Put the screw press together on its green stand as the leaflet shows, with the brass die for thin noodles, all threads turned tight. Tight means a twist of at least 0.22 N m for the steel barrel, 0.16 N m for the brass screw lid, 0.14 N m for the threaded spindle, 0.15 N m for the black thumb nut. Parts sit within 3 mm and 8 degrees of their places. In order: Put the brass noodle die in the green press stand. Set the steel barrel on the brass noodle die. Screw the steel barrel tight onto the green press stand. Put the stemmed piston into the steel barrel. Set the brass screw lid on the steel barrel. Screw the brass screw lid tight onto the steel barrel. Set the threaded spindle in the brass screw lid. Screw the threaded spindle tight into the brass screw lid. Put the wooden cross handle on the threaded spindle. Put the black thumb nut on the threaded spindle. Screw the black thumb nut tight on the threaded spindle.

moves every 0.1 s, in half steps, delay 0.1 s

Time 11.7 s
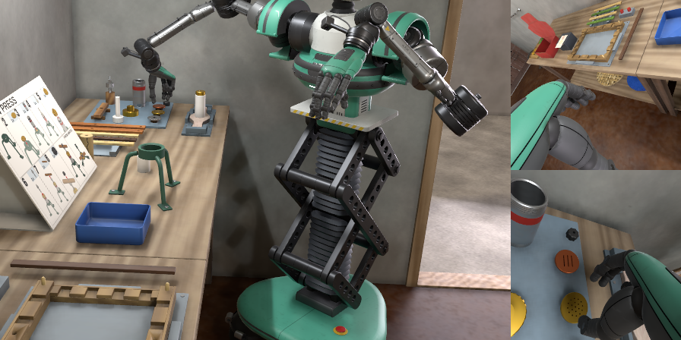C521 R420649819500600500552500586051t515516624i524581625m506582625r490540565l479539559e478558812 L545591591500600499565500576096t515512623i521394624m504394625r487393622l472396602e630593618

R500500500500500500500 L599436478e583438530
L589444482
Rt500499500 L571456487
L554470491
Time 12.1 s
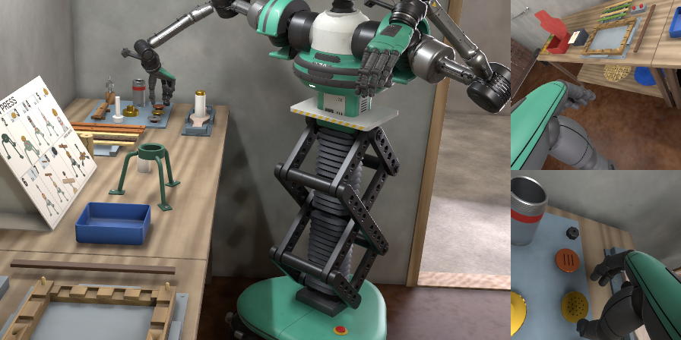C521 R420650819500600500552500585056t515511624i524582626m506582625r490540566l479539560e478558812 L569574584500600499565501576096t515512623i521394624m504394625r487393622l472396602e647580623

L537478494
L525486498e512492507
L512494499e510492507
L504498500
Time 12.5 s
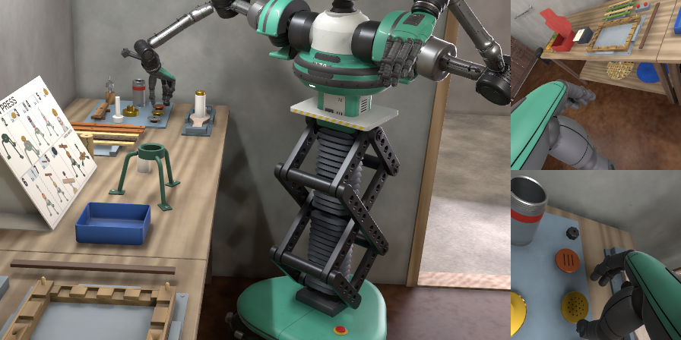C521 R420650819500600500552500585057t515511624i524582626m506582625r490540566l479539560e478558812 L578569583500600500565500576096t515512623i521394624m504394625r487393622l472396602e652577626

hold
hold
R498506499
R497516497
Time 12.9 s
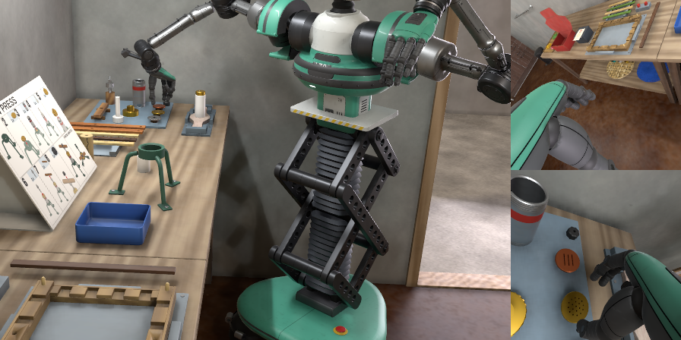C521 R420650819500600500552500586057t515511624i524582626m506582625r490540566l479539560e478558812 L579569583500600500565500576096t515512623i521394624m504394625r487393622l472396602e653576627

R497530497
R497538497
R499534497
R498528499
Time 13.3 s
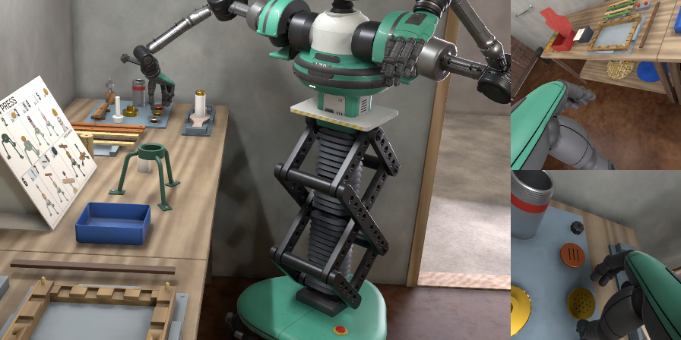C521 R420656818500600500552500585057t515511624i524582626m506582625r490540566l479539560e475561811 L579569583500600500565500576096t515512623i521394624m504394625r487393622l472396602e653576627

R500520500
R500512500
R500504500
hold
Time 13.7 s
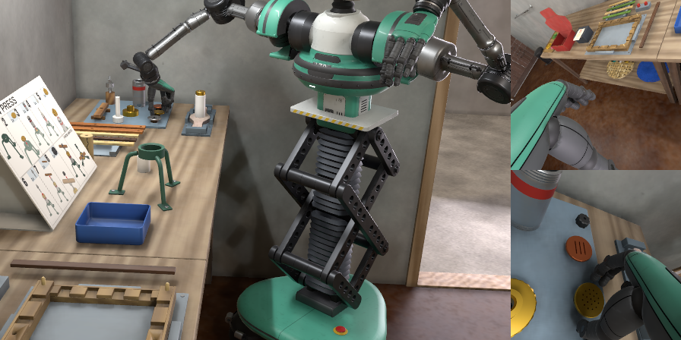C521 R419661818500600500552500585057t515511624i524582626m506582625r490540566l479539560e473563809 L579569583500600500565500576096t515512623i521394624m504394625r487393622l472396602e653576627

hold
R500498500
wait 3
Rt500505500i500495500m500495501
hold
Rt500505500i500495500m500495500
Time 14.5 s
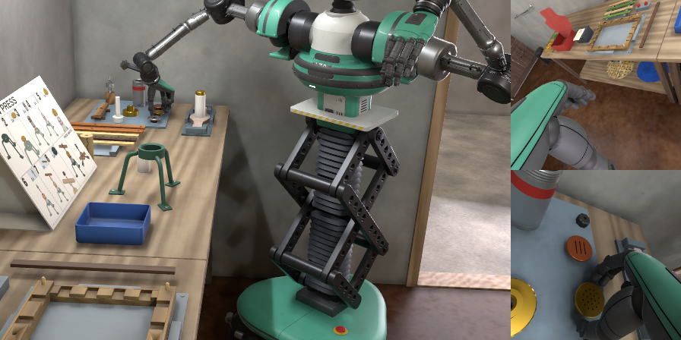C521 R419661818500600500552500586055t515511624i524582626m506582625r490540566l479539560e473563809 L579569583500600500565500576096t515512623i521394624m504394625r487393622l472396602e653576627

Rt500504500i500495500m500494500
Rt500504500i500494500m500494500
Rt500499500i500499500m500495500
Rt500501500i500499500m500499500l500500499
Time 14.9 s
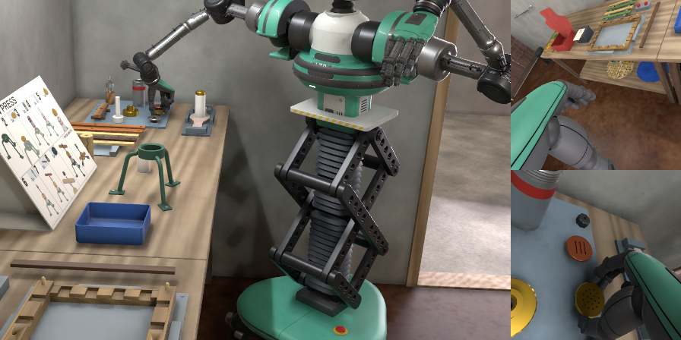C521 R419660818500600500552500585044t515516625i524576626m506574626r490540566l479539560e473563809 L579569583500600500565500576096t515512623i521394624m504394625r487393622l472396602e653576627

Rt500507499i500497499m500498499r500500498l500500498
Rt500508499r500500497l501500497
Rt500508499i500496499
Rm500497499r500500497l501501497
R500498500r500500497
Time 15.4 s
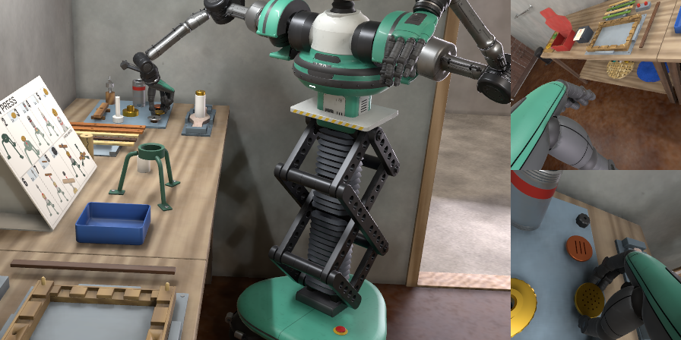C521 R419661818500600500552500585043t515516624i524575625m506574625r490540564l479539557e473563809 L579569583500600500565500576096t515512623i521394624m504394625r487393622l472396602e653576627

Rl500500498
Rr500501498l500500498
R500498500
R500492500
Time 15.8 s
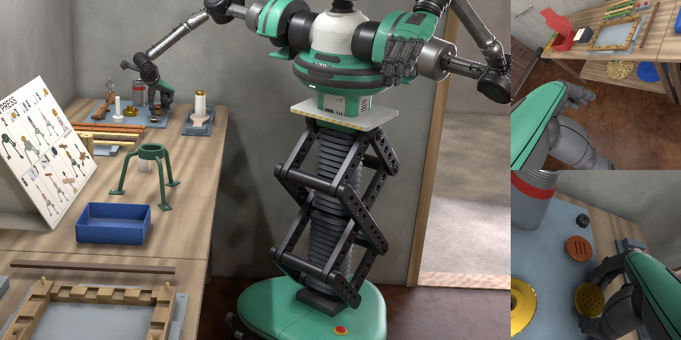C521 R419660818500600500552500586043t515516624i524575625m506574625r490540561l479540555e473563809 L579569583500600500565500576096t515512623i521394624m504394625r487393622l472396602e653576627

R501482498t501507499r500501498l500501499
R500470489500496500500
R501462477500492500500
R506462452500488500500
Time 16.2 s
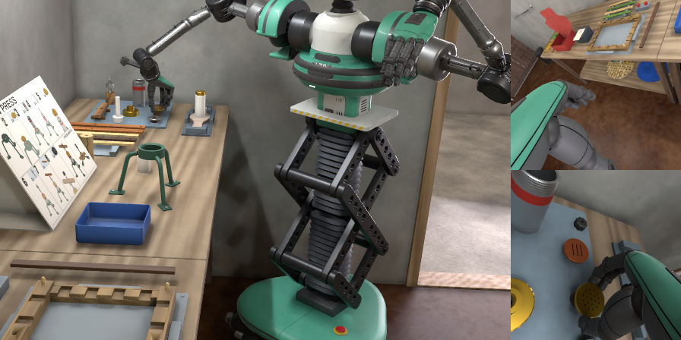C521 R419656816500600500550500587043t515516624i524575625m506574625r490542559l478541553e475561810 L579569583500600500565500576096t515512623i521394624m504394625r487393622l472396602e653576627

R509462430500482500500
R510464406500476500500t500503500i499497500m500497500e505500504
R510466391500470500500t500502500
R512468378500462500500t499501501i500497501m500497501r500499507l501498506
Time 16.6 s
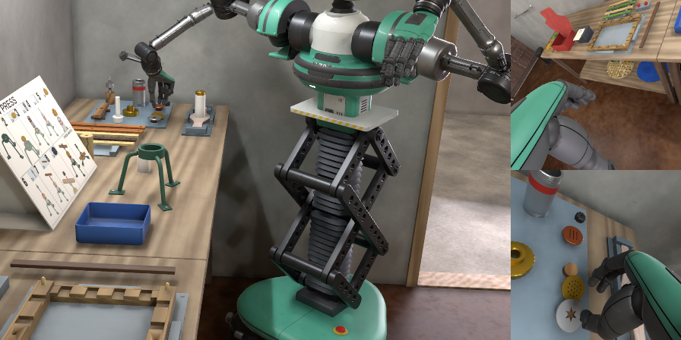C521 R421648799500600500536500593032t516523624i523570625m506570625r490542559l478541553e477559812 L579569583500600500565500576096t515512623i521394624m504394625r487393622l472396602e653576627

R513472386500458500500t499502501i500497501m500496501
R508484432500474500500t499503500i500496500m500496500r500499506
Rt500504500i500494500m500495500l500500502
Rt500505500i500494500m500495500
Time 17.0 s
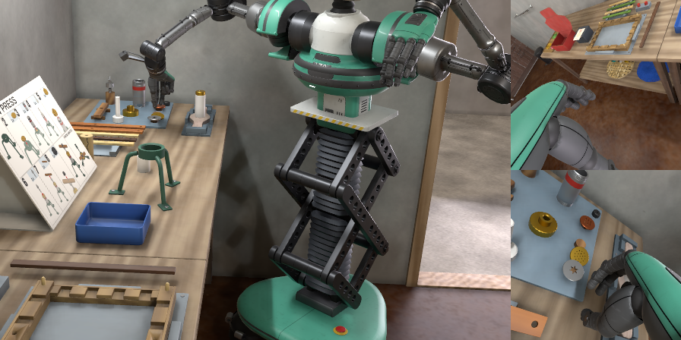C521 R423643781499600501514499599026t515526624i523566626m506565625r490540566l479539559e474561810 L579569583500600500565500576096t515512623i521394624m504394625r487393622l472396602e653576627

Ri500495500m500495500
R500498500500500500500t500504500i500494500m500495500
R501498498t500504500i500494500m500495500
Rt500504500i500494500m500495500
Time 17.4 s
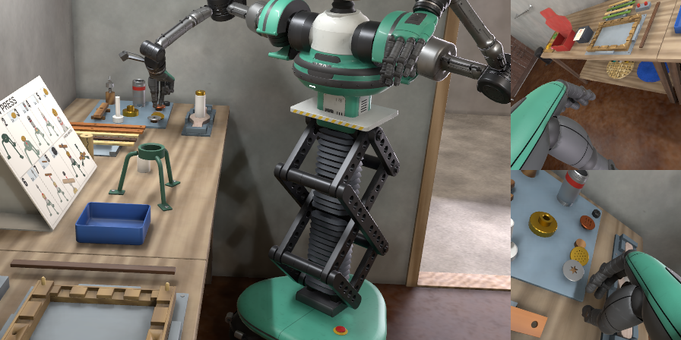C521 R423643781500600500514500599016t515530624i523561626m506560625r490540566l479539560e474561810 L579569583500600500565500576096t515512623i521394624m504394625r487393622l472396602e653576627

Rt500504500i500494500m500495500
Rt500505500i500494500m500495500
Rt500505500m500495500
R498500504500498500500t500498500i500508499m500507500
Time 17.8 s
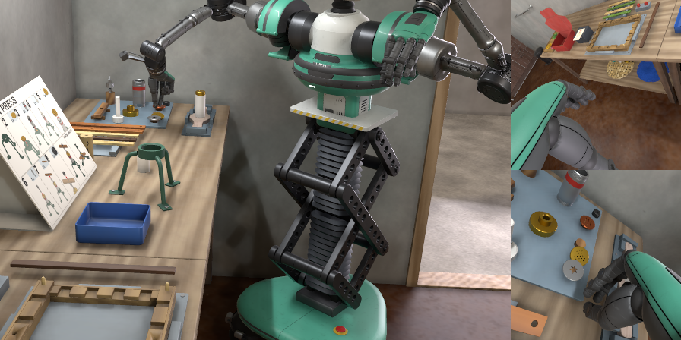C521 R423643781500600501514500599003t515535624i524553626m506553626r490540566l479539560e474561810 L579569583500600500565500576096t515512623i521394624m504394625r487393622l472396602e653576627

R499500513500490500500t500490500i500515500m500515499
R498500525500478500500t500484500i501520500m500520500
R495500541500456500500t500482500i500520500m500519500
R494502550500436500500t500483500i500518499m500517500
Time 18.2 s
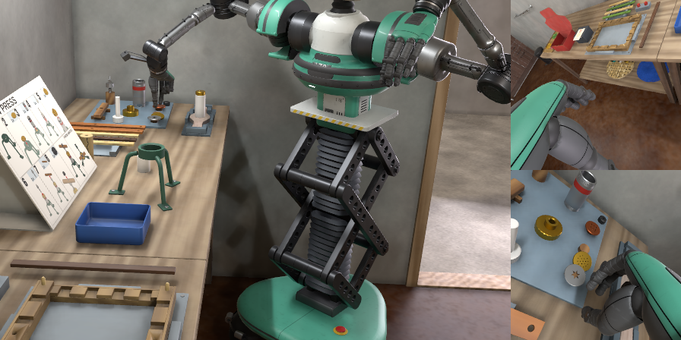C521 R422643784500600500502500600028t515525625i524568626m506569625r490540566l479539560e476559811 L579569583500600500565500576096t515512623i521394624m504394625r487393622l472396602e653576627

R495502546500424500500
R498502540500418500500
R497502536500414500500
R497502531500414500500t500499500
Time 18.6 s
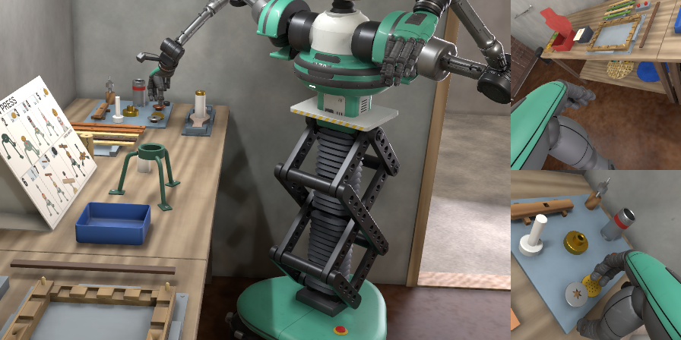C521 R421644794500600500447500585056t515512625i524583625m506582625r490540566l479539560e488548816 L579569583500600500565500576096t515512623i521394624m504394625r487393622l472396602e653576627

R497504531500416500500
R496506535499416502500
R495508537499416502500
R496512540500422500500
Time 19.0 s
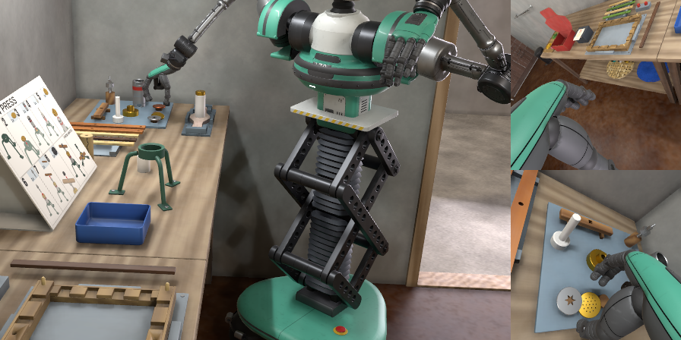C521 R421645800501600500410500544057t515511624i524583625m506583625r490540566l479539560e499539818 L579569583500600500565500576096t515512623i521394624m504394625r487393622l472396602e653576627

R495516541500436500500
R496520535499452502500
R496520520499472502500
R499514508500486500500
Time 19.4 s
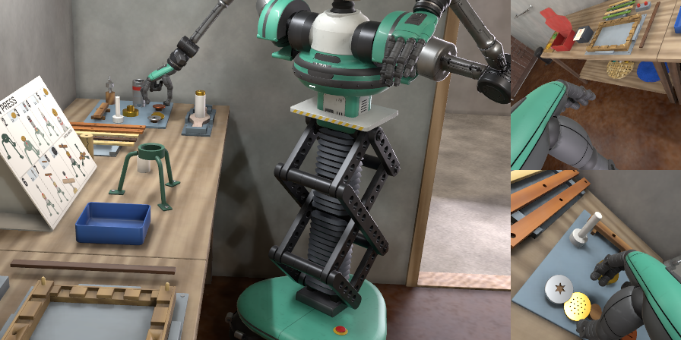C521 R420649808500600500400500496057t515511624i524583625m506583625r490540566l479539560e499537816 L579569583500600500565500576096t515512623i521394624m504394625r487393622l472396602e653576627

R499506502
hold
hold
hold
R499508502
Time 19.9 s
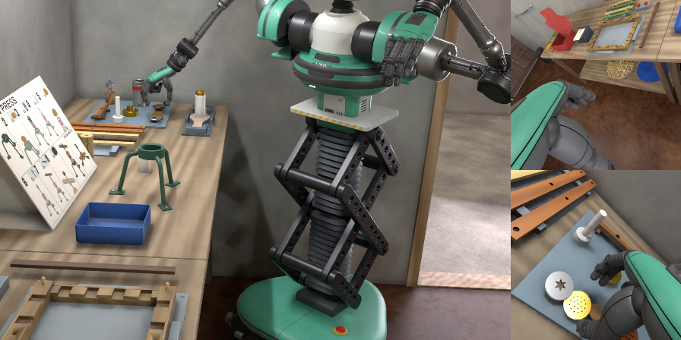C521 R420650810500600500401500489057t515511624i524583625m506583625r490540566l479539560e497538817 L579569583500600500565500576096t515512623i521394624m504394625r487393622l472396602e653576627

R498518504
R498530504
R497536501
R497536501
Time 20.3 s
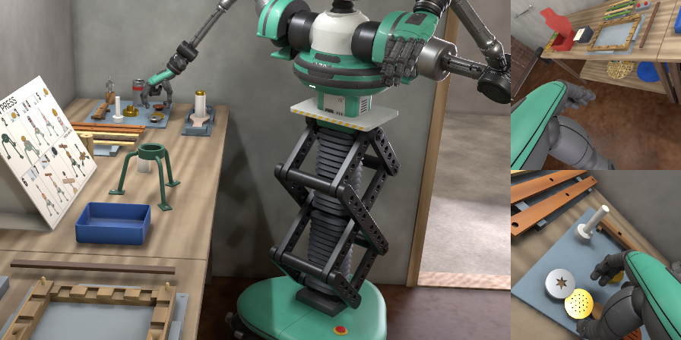C521 R419654810500600500401500490057t515511624i524583625m506583625r490540566l479539560e497542818 L579569583500600500565500576096t515512623i521394624m504394625r487393622l472396602e653576627

R499532502
R502522501
R500512500
R500504500
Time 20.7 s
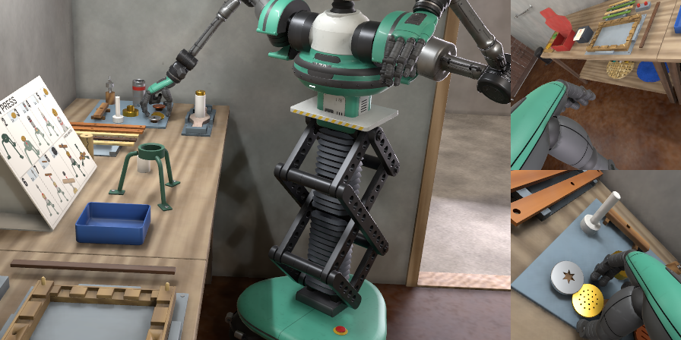C521 R419661810500600500401500489057t515511624i524583625m506583625r490540566l479539560e497549821 L579569583500600500565500576096t515512623i521394624m504394625r487393622l472396602e653576627

hold
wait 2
R500500500
R501502498
hold
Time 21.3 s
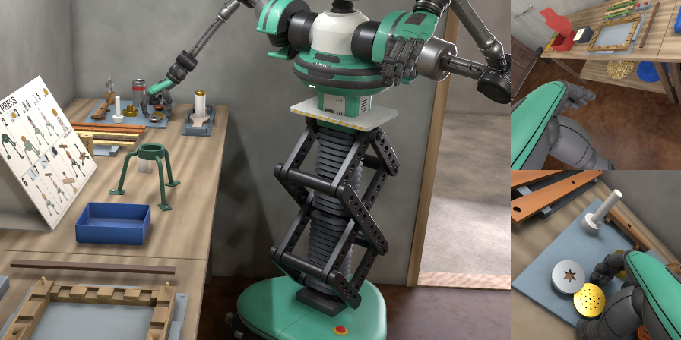C521 R419662810500600500401500490057t515511624i524583625m506583625r490540566l479539560e497549821 L579569583500600500565500576096t515512623i521394624m504394625r487393622l472396602e653576627

R500500500
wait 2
Rt500503500i500497500m500497500
Rt500505500i500494500m500495500
hold
Rt500504500i500495500m500495500
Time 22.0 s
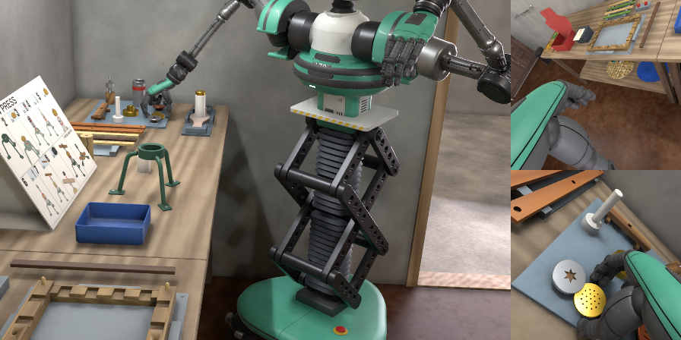C521 R419662810500600500401500490053t515513625i524580625m506580625r490540566l479539560e497550821 L579569583500600500565500576096t515512623i521394624m504394625r487393622l472396602e653576627

Rt500504500i500495500m500495500
Rt500504500m500495500
Rt500499500i500501500m500495500
Rt500501500i499500500m501500500
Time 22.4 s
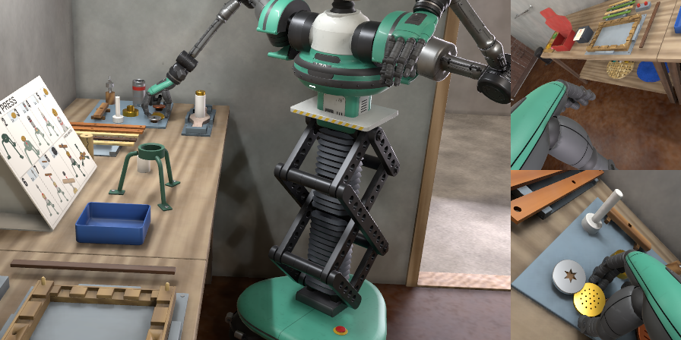C521 R419662810500600500401500490044t515516625i524576625m506575625r490540566l479539560e497550821 L579569583500600500565500576096t515512623i521394624m504394625r487393622l472396602e653576627

Rt500506499i499498500m500499499r500500499l500500499
Rt500507499i500497500m500498499r500500497l500500497
Rt500506499i500497500l501500497
Rt500505500i500497500m500497500r500500497
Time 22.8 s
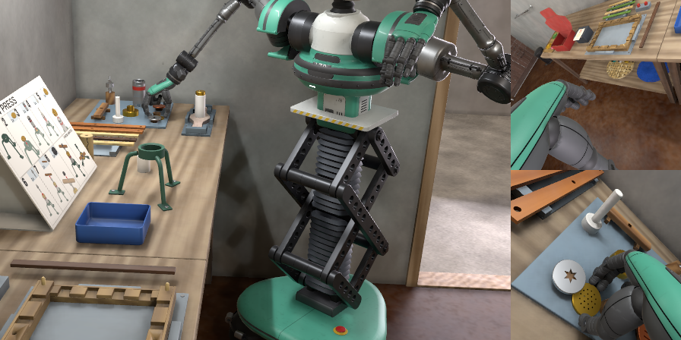C521 R419662810500600500401500490040t515519624i523575625m506573625r490540565l479539559e497550821 L579569583500600500565500576096t515512623i521394624m504394625r487393622l472396602e653576627

Ri500496500r500500497l501501498
hold
Rt500505499i500496499m500497499r500501498l500501498
Ri500496499m500496499r500501498
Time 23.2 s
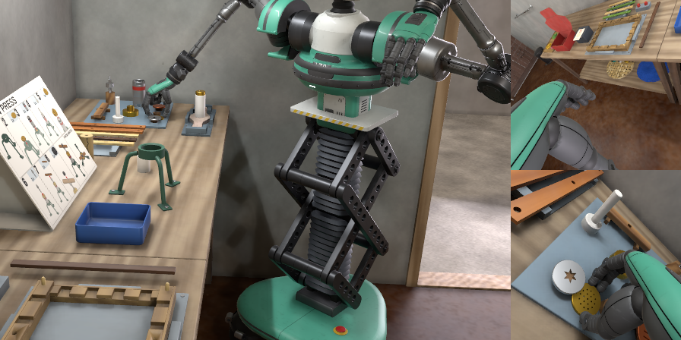C521 R419662810500600500401500490036t515521624i524573626m506572625r490540561l479540555e497549821 L579569583500600500565500576096t515512623i521394624m504394625r487393622l472396602e653576627

Rl500501498
Rm500497500
Rt501500500i499500500m500499500r499500501l500500501
Rt500495501i500505501m500504501r500499503l500500503
Rt500492501i500507501m500507500r500498504l500499504
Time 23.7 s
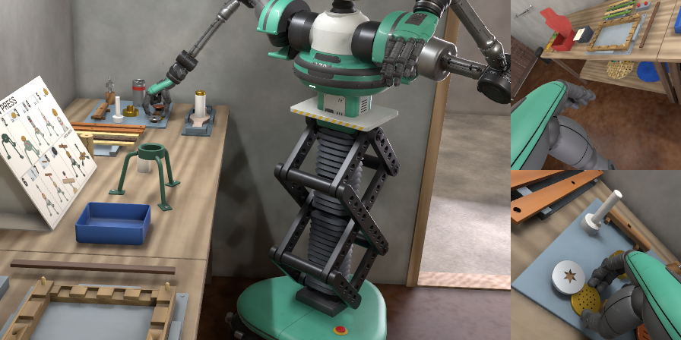C521 R419662810500600500401500490031t515524623i523570625m506571625r490541560l479541554e497549821 L579569583500600500565500576096t515512623i521394624m504394625r487393622l472396602e653576627

Rt500491501i500507500m500507500r500500505l500500503
Rt500490501i500504500
Rr500500502l500500502
Rt500499500r500500501
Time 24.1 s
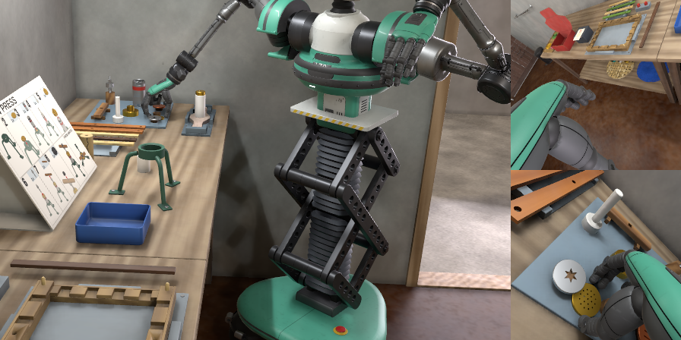C521 R419662810501600500401501490048t515515625i524578625m506578625r490540565l478540558e497549821 L579569583500600500565500576096t515512623i521394624m504394625r487393622l472396602e653576627

R500496500
R501488498t500502500l500499501
R501478498
R501472498
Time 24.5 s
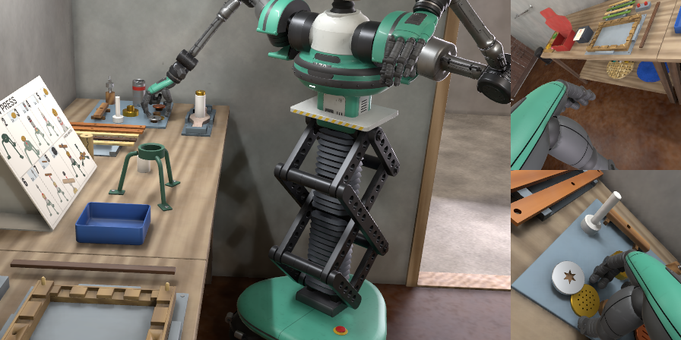C521 R419660810500600500401500490048t515515625i524578626m506578625r490540566l478540559e497549821 L579569583500600500565500576096t515512623i521394624m504394625r487393622l472396602e653576627

R502474496l501500500
R501484498
hold
R500498500
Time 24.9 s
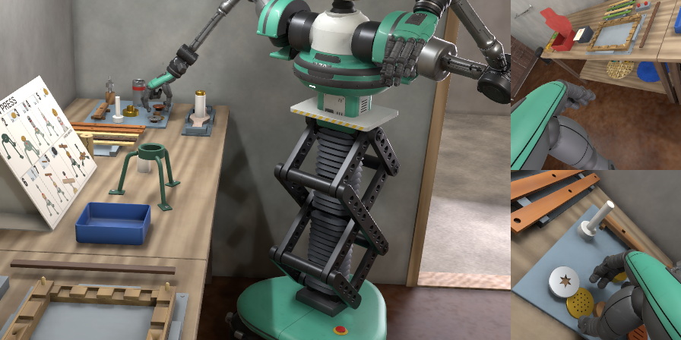C521 R420656810500600501401500490048t515516625i524578626m506578625r490540566l479539560e497544819 L579569583500600500565500576096t515512623i521394624m504394625r487393622l472396602e653576627

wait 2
Rt500497500i499504501m500495498
Rt500489501i497513501m499480487
Rt500479500i495521500m499472472
Rt500476498i494522497m500473459
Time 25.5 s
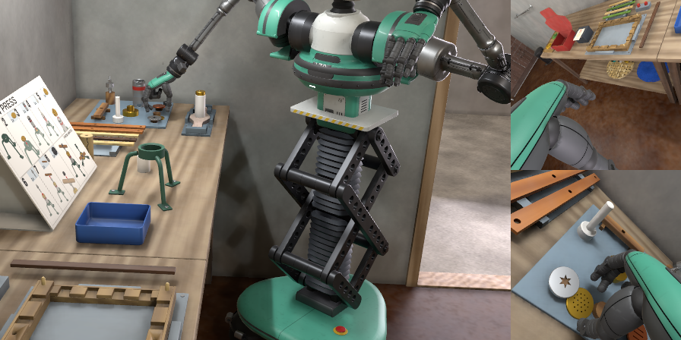C521 R420656810500600500401500490051t515509625i522587627m506565618r490540566l479539560e497544819 L579569583500600500565500576096t515512623i521394624m504394625r487393622l472396602e653576627

Rt500482497i494515497m501484466
Rm501494481
Rm500498493
Rm500500495
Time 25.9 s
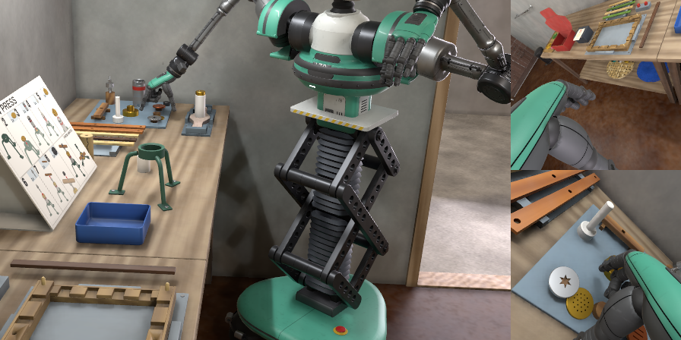C521 R420656810500600500401500490071t515488623i515606624m506543579r490540566l479539560e497544819 L579569583500600500565500576096t515512623i521394624m504394625r487393622l472396602e653576627

hold
Rt500508502i500493502
Rt500514502i500487502
Rt500515500i500484498
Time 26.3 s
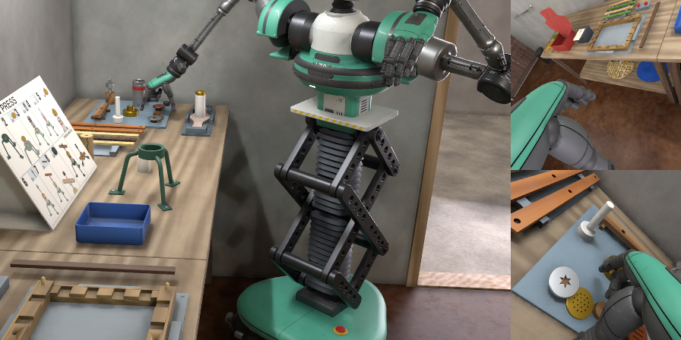C521 R420656810500600500401500490067t515491624i515602625m506543575r490540566l479539560e497544819 L579569583500600500565500576096t515512623i521394624m504394625r487393622l472396602e653576627

Rt500513495i500488495
Rt500510489i500489488
Rt500507491i500495492
Rt500502495i500496493
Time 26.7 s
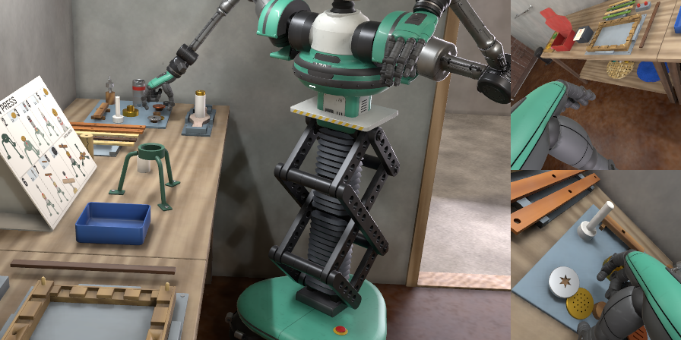C521 R420656810500600500401500490039t515509617i515583617m506543575r490540566l479539560e497544819 L579569583500600500565500576096t515512623i521394624m504394625r487393622l472396602e653576627

R500500500t500502497i500500499
Rt500505497i500496499m500500498r500500499l500500499
Rt500502498i500499500m500500499r499500500l500499500
Rt500503500i500497499m500500498r500500499l500500499
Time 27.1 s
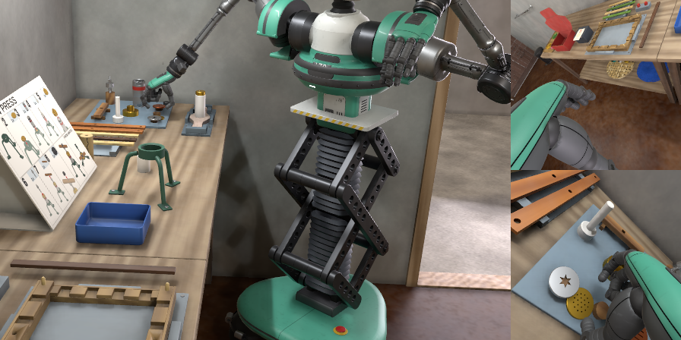C521 R420656810500600500401500490034t515513613i515581614m506543574r490540566l479539559e497544819 L579569583500600500565500576096t515512623i521394624m504394625r487393622l472396602e653576627

Ri500498499m500500497r500500497l500500497
hold
R500500500m500500497r500500497
R500508500t500498499i500502500m500500503r500500503l500500503
R500518500t500501499i500499499m500500502r500500502l500500502
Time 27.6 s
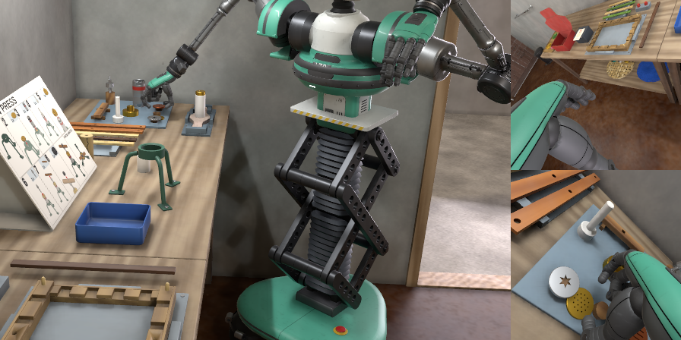C521 R420656810500600500401500490031t515515613i515578613m506543570r490540563l479539556e497544819 L579569583500600500565500576096t515512623i521394624m504394625r487393622l472396602e653576627

R500526500m500500499r500501499l500501499
R502532501t500499498i500502499m500500502r500500501l500500501
R500534500r500500502
R500532500r500500502
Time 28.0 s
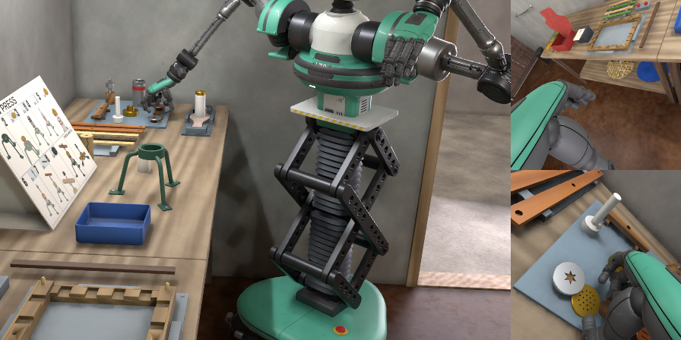C521 R420661810500600500401501489031t515515612i515578612m506543571r490540563l478540557e497549821 L579569583500600500565500576096t515512623i521394624m504394625r487393622l472396602e653576627

R500524500r500500501
R500514500
R502510501
R500510500
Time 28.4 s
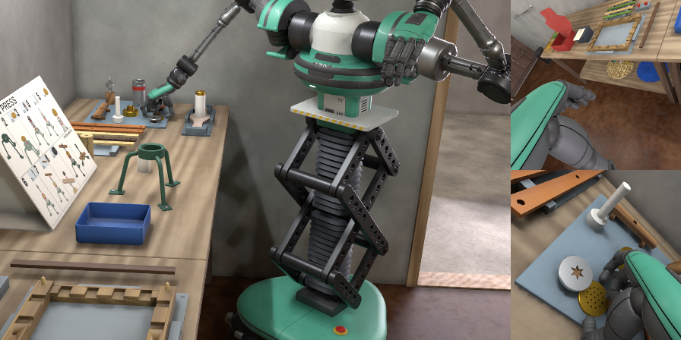C521 R420666810500600500401500490034t515513610i515581611m506543574r490540566l478539559e497554823 L579569583500600500565500576096t515512623i521394624m504394625r487393622l472396602e653576627

R500510500
hold
Rt501499501
hold
R500512500
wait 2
Rt501504497i501495497
Rt501505497
R500512500i501495497
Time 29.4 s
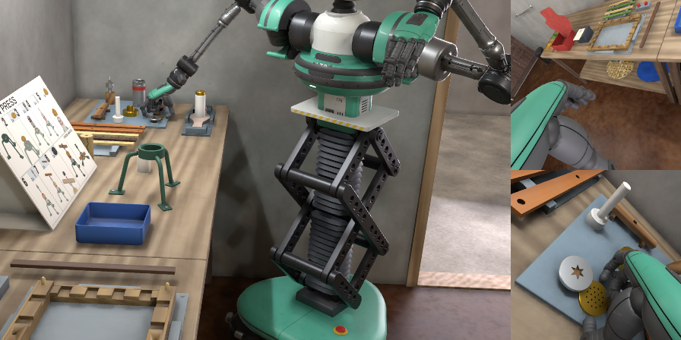C521 R420666810500600501401500490033t515514609i515581610m506543574r490540566l478539559e497554823 L579569583500600500565500576096t515512623i521394624m504394625r487393622l472396602e653576627

Rt501504499i501496500
Rt501501500i501495501
Rt500502500i500498500m500500499
Rt500504499i500497499m500500497r500500497l501500497
hold
